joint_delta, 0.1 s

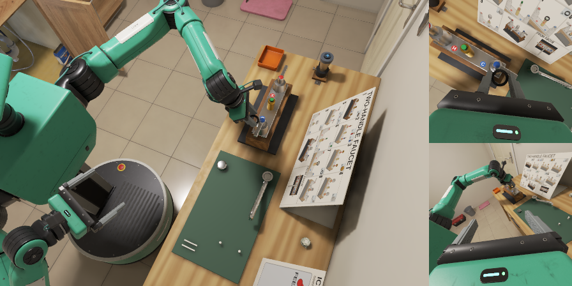R joints 62 39 -24 142 -92 71 34, 389 -54 1180, 27 90 -35, 91 -36 -23, 110. L joints 105 64 -100 110 -110 79 67, 632 391 991, 47 16 -87, 33 -94 0, 38. Torso joints 558. Base. Camera 798 -145 1937, -24 38 -90, 91 40 -7

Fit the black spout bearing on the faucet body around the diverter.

R499500500500500500499500 L501543500473501485452490 B500500500
